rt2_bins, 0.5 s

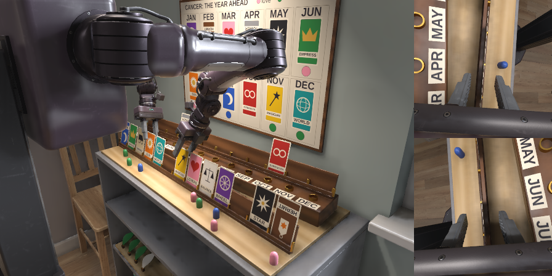R 434 80 1003, -19 44 -88, 96 -9 -26, 49. L 454 300 1003, -27 -40 -87, -96 9 26, 37. Base. Camera -193 -675 1428, 66 66 -36, 70 -71 -2

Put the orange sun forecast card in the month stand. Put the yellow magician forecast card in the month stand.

0 128 128 127 128 128 128 142 129 128 128 128 128 128 169 128 128 128
